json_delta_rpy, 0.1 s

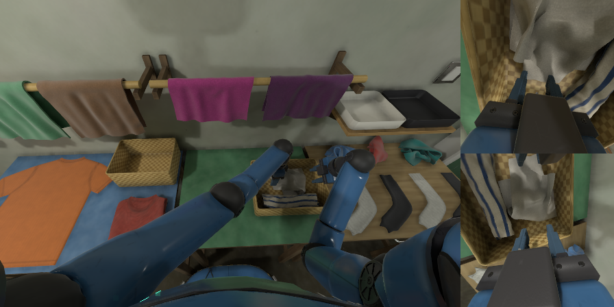R 478 -383 891, 34 14 -93, 94 -1 35, 39. L 523 -227 800, 0 -1 -100, -100 -3 0, 41. Base. Head -3 52. Camera 106 -4 1534, 62 -3 -78, -5 -100 0

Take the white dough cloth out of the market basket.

{"left": {"position": {"x": 0.1, "y": -0.1, "z": -1.5}}}
